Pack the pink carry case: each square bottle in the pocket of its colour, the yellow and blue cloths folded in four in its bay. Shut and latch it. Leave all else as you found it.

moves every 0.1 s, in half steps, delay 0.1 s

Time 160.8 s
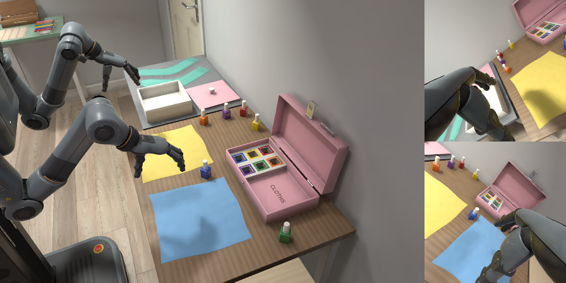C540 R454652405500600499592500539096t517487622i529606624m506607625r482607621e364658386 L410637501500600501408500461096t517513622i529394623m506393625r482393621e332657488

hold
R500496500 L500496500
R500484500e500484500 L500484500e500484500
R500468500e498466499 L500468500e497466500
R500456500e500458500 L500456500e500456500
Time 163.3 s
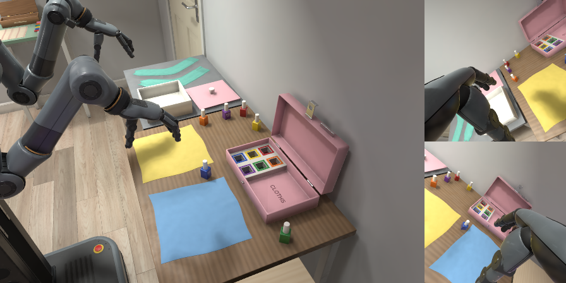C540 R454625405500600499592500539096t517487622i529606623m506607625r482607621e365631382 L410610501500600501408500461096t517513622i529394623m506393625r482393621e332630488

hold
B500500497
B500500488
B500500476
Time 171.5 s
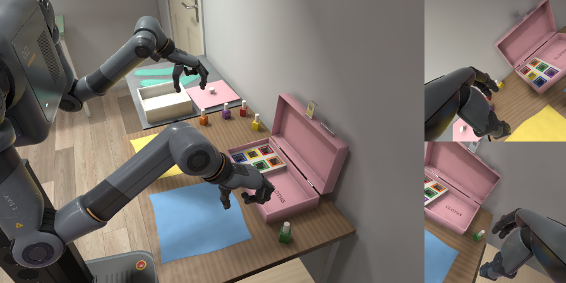C540 R513646367503600500597497524061t517507624i527584625m506584625r487540567e408631337 L476632481502600501403502474061t517493624i527416625m506416625r487459567e376630473

R573586526504494493500t500510500i500495500m500495500 L510594574500492494500t500490500i500505500m500505500
R576582528504494493500t500508500i500495500m500495500 L510594574500490494500t500492500i500505500m500505500
R577572527502496494500t500501500 L511592573502490494500t500499500r500500499
R577558524t501510498i499491499m500492498r500500498e566484515 L511590573502492494500t500490498i499509499m500508498r500500497
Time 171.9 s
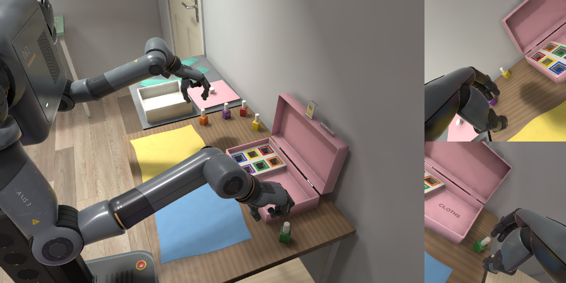C540 R531667372506600502596493528040t517519624i526574625m506575625r487540567e421629338 L479655499505600502406506468039t517481624i526426625m506425625r487459567e368629474

R562538519t500502500i500499500m500498500r500501500e559482511 L513582577501492496500t500498500i500501500m500502500r500501500
R541520514t500510498i500495499m500496499r500500499 L513568583t500490498i500505499m500504499r500500499
R519508508t499498500i500503500m500502501r500500501 L511550576t500502500i500497500m500498501r500500501
L509530557501498498500t500503500
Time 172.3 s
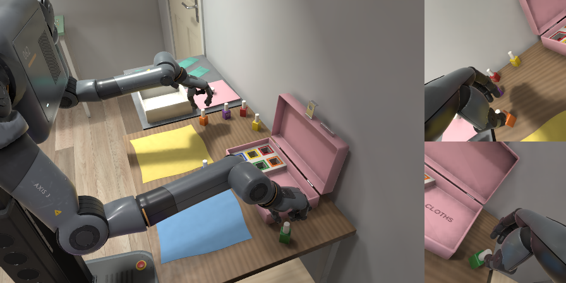C540 R541673375507600502596493528029t517525623i526570624m506571624r487540566e430626340 L481670514506600502407507465029t517475623i526430624m506429624r487460566e370629477

L507514535
R500498500
L502500501501500498500
hold
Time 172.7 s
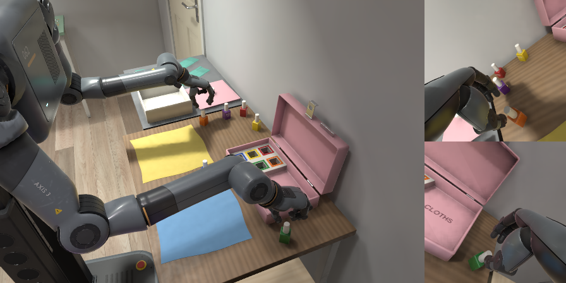C540 R541673375507600502596492528035t517521623i526573624m506573625r487540567e430626340 L483673520507600503407508464035t517479623i526427624m506427625r487460566e373628481

R500500500
R497508497t500504500i500496500m500495500
R497522492
R495530490i500496500m500495500
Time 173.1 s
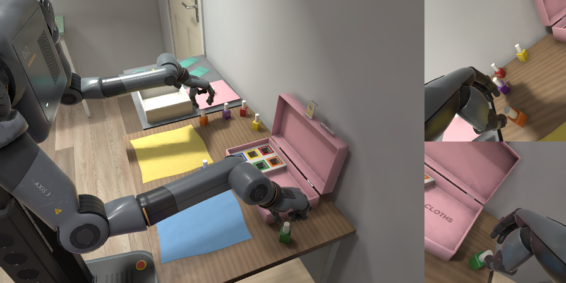C540 R541674375507600502596492528032t517523623i526571624m506570625r487540567e430626340 L482673520507600503407508464036t517480623i526427624m506427625r487460566e373628480

R495532493t500503500i500496500m500495500
R497528497i500496500m500495500
R498522499t500503500i500496500m500495500
R500512500i500496500m500495500
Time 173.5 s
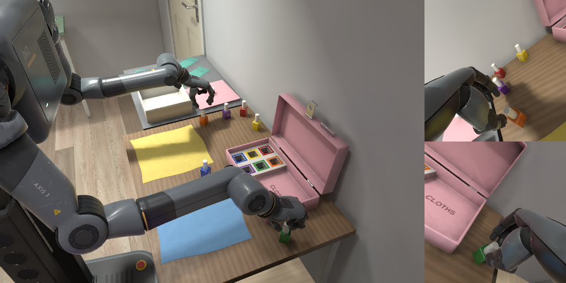C540 R541681374507600502596492528022t517526623i525566624m506564625r487540567e429626340 L483673520507600503407508464036t517480623i526427624m506427625r487460566e373628480

Rt500503500i500496500m500495500
Rt500503500i500496500m500495500
Rt500503500i500496500m500495500
Rt500503500i500496500m500495500
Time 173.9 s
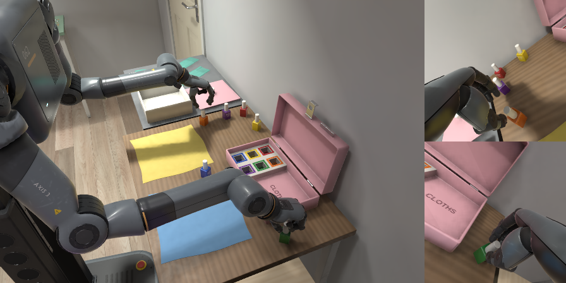C540 R541682374508600502596492528014t517529623i525562624m506558625r487540567e429626341 L483673520507600503407508464036t517480623i526427624m506427625r487460566e373628480

Rt500503500i500495500m500494499
Rt500499500i500495500m500497499
Rt500502500i500499500
Rt501507499i500499499m500498499r500500498
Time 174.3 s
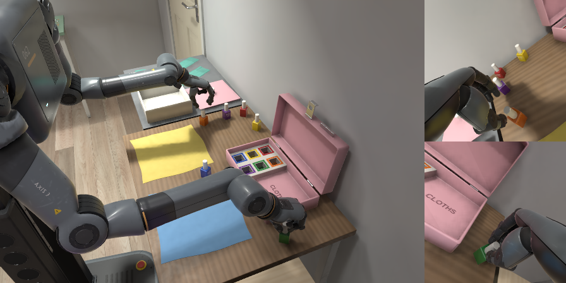C540 R541682374508600502596492528010t517529624i524558625m506554625r487540567e429626341 L483673520507600503407508464036t517480623i526427624m506427625r487460566e373628480

R498488499t501512497i500498498m500497498r500500497
R500466500i500496498
R500440503t501511497i499493498m500494498r500500497
R499418507t501509498r500500497
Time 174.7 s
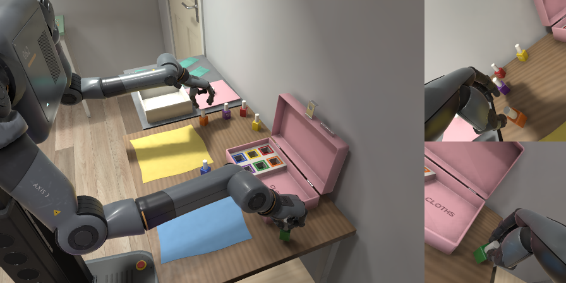C540 R541677374507600502596492528007t517533623i525560625m506553624r487540564e429626340 L483673520507600503407508464036t517480623i526427624m506427625r487460566e373628480

R496412526500494500500m500497500r500500497
R494422556500484500500i499491497m500500501r500500497
R491446584500476500500t501507498m500502501r500500497
R487472610500470500500t501506498i499492497 L500500500
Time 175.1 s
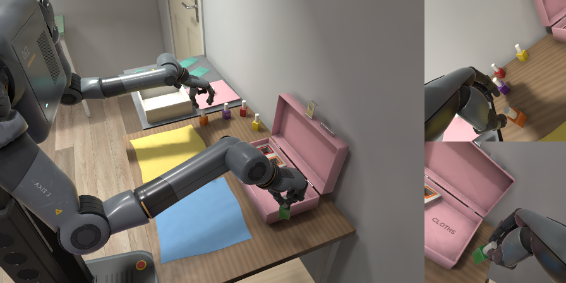C540 R539658385508600503592492538005t516534623i525560625m506550624r487540560e432625341 L482673520507600503407508464036t517480623i526427624m506427625r487460566e373628480

R485490625499466502500r500501498e539482515
R484498626500466500500m500502501e545478518
R484500623500468500500t502507498r500501499e547474522
R484498626502468501500t502508498m500501500r500501499e552470529
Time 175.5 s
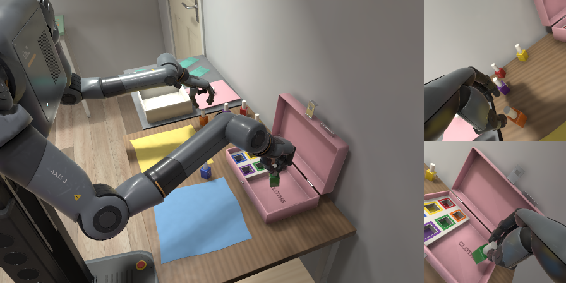C540 R536657413506600504579493560005t516533623i525560625m506551624r487541558e441621346 L482673520507600503407508464036t517480623i526427624m506427625r487460566e372628480

R485502622503466500500t502509497i499491497r500501499e556462530
R484508620503466500500r500501499e557456535
R488522597501472498500r500501499e551456533
R492544567501482498500e536466528
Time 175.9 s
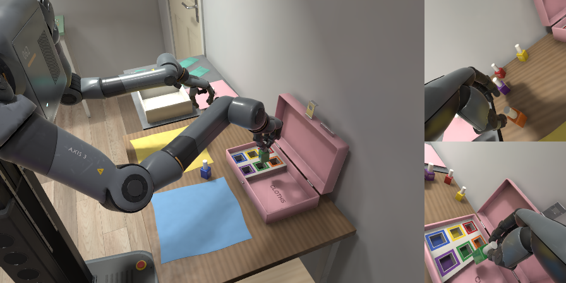C540 R533659436505600505564493576005t516534623i525560625m506551623r487542557e451614352 L482673520507600503407508464036t517480623i526427624m506427625r487460566e372628480

R497556534e515484526
R500554513
R499538502
R498516499
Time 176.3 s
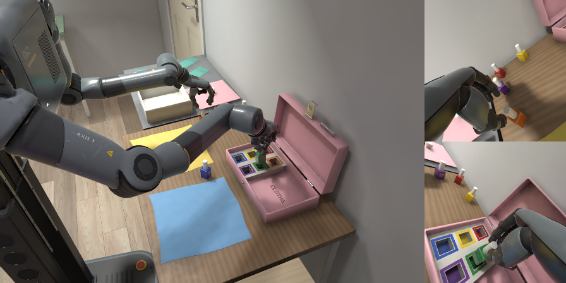C540 R532670443505600506560492580005t516534623i525560625m506551623r486543556e455609358 L483673520507600503407508464036t517480623i526427624m506427625r487460566e372628480

Rt503507498i499492497m500502501
Rt502505499i499493498
R500500500i499492498
R501502498502498501500m500502501
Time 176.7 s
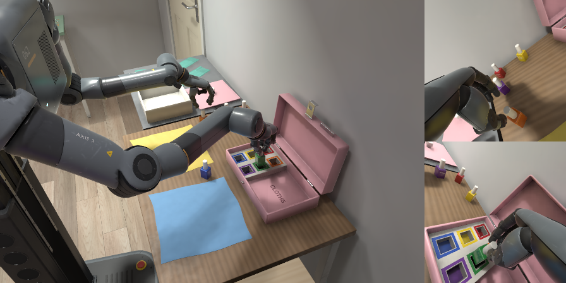C540 R532671443505600506560492579006t517533623i525560625m506551624r486543556e454610358 L482673520507600503407508464036t517480623i526427624m506427625r487460566e372628480

R505504497500496503500
R510504495500496503500
R507504495500494503500
R504506495
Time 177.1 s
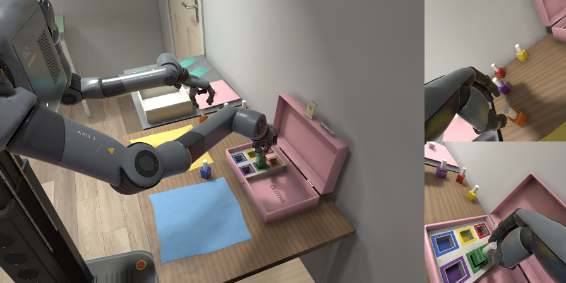C540 R533672443503600507558493581007t516532623i525559625m506553624r486543556e456608359 L483673520507600503407508464036t517480623i526427624m506427625r487460566e372628480

R503508497502498501500
R501510498
R500510500
R499510502
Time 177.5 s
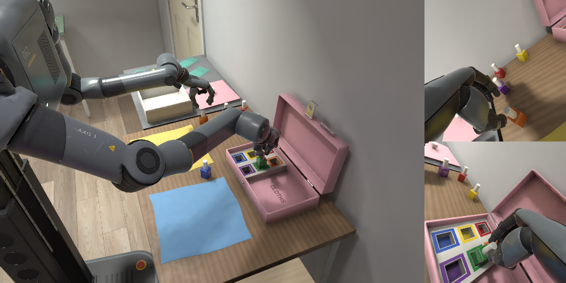C540 R534675442502600508557493582007t516532623i525559625m506553624r486543556e456607360 L482673520507600503407508464036t517480623i526427624m506427625r487460566e372628480

R500510500
R500508500
R500510500
R500510500
